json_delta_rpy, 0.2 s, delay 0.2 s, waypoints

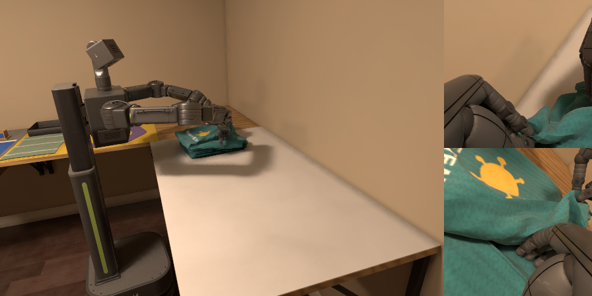R 578 -88 72, 0 0 -100, 36 93 0, 76, tips 13 -4 105, 18 82 105, 3 86 105, -10 84 102, -23 77 91. L 640 30 146, 28 -19 -94, -78 52 -34, 0, tips 12 -30 103, 18 -39 104, 3 -37 104, -10 -38 103, -23 -40 92. Base. Camera 47 -1414 601, 35 86 -37, 92 -39 -5

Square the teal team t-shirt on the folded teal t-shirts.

{"right": {"position": {"x": 2.9, "y": 3.3, "z": -0.8}, "rotation": {"roll": -0.2, "pitch": 0.1, "yaw": -0.1}, "grip": 0.73, "thumb": {"thumb_x": 0.0, "thumb_y": 10.0, "thumb_z": -0.1}, "index": {"index_x": 0.0, "index_y": -7.6, "index_z": -0.2}, "middle": {"middle_x": 0.1, "middle_y": -8.6, "middle_z": -0.3}, "ring": {"ring_x": 0.0, "ring_y": -8.4, "ring_z": 0.0}, "little": {"little_x": -0.2, "little_y": -6.8, "little_z": 0.7}}, "left": {"position": {"x": 0.4, "y": 0.1, "z": 0.2}, "rotation": {"roll": 0.3, "pitch": 0.6, "yaw": 0.6}, "grip": 0.01, "thumb": {"thumb_x": 4.1, "thumb_y": -28.1, "thumb_z": -13.9}, "index": {"index_x": -3.1, "index_y": 16.1, "index_z": -9.0}, "middle": {"middle_x": 1.6, "middle_y": 6.6, "middle_z": -4.1}, "ring": {"ring_x": 0.0, "ring_y": 0.1, "ring_z": 0.0}, "little": {"little_x": 0.1, "little_y": 0.0, "little_z": 0.0}}, "base": {"forward": -0.5, "left": -0.2, "turn_left": 0.0}}
